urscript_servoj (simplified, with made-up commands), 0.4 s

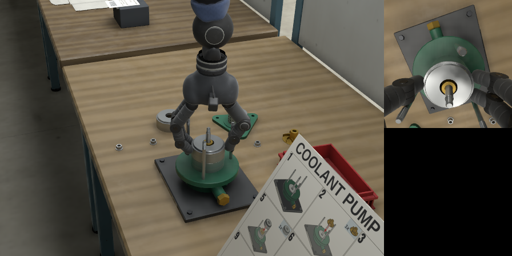R joints 30 127 -80 121 -37 7 5, 188 -803 108, 1 0 -100, 6 100 0, 65, tips 0 -45 173, 15 43 174, -15 43 174. Torso joints 745. Base. Camera -749 -729 752, 84 -3 -54, -3 -100 1
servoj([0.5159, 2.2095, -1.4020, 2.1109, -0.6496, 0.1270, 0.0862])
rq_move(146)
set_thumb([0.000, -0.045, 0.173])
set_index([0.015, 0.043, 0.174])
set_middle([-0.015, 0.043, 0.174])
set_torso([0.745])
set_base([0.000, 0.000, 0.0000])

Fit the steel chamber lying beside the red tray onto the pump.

servoj([0.5157, 2.2090, -1.4021, 2.1126, -0.6495, 0.1223, 0.0874])
rq_move(127)
set_thumb([0.000, -0.052, 0.177])
set_index([0.015, 0.050, 0.178])
set_middle([-0.015, 0.050, 0.178])
set_base([0.000, 0.000, 0.0002])
